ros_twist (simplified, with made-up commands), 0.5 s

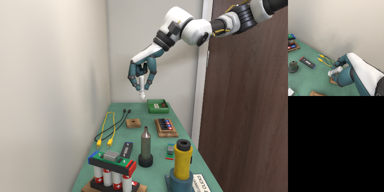R 415 -561 985, 0 0 -100, 81 -59 0, 10, tips 15 35 123, 24 60 125, 6 59 124, -10 41 57, -22 41 52. Base. Camera 707 -95 1103, -52 -81 -27, -84 54 1

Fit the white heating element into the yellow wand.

twist: {linear: {x: 0.057, y: 0.255, z: 0.016}, angular: {x: -0.01, y: 0.01, z: 0.10}}
gripper: {position: 0.000}
thumb: {thumb_x: -0.002, thumb_y: -0.015, thumb_z: 0.010}
index: {index_x: 0.000, index_y: 0.005, index_z: 0.004}
middle: {middle_x: -0.001, middle_y: 0.006, middle_z: 0.004}
ring: {ring_x: 0.000, ring_y: 0.000, ring_z: 0.000}
little: {little_x: 0.000, little_y: 0.000, little_z: 0.000}
cmd_vel: {linear: {x: 0.000, y: 0.000}, angular: {z: 0.000}}
